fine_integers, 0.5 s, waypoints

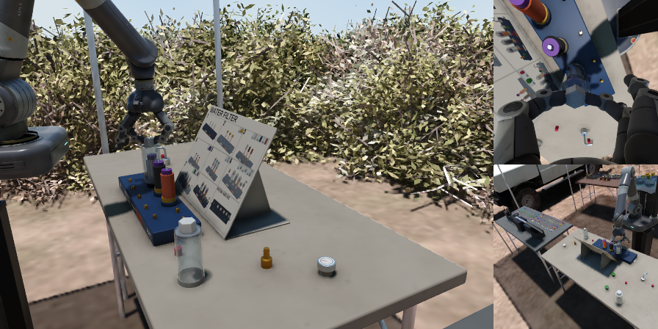R 408 158 194, 0 0 -100, -96 28 0, 25, tips 0 -26 157, 30 94 176, 0 22 159, -30 94 176. Base. Camera 495 -1127 518, 17 94 -31, 98 -19 -2
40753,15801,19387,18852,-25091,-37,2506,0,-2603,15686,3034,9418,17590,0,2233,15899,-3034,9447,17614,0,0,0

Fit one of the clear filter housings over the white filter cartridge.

40774,15813,18088,18873,-25112,-21,1071,0,-921,14852,3034,9424,17583,0,-562,14200,-3034,9439,17621,-11,0,4
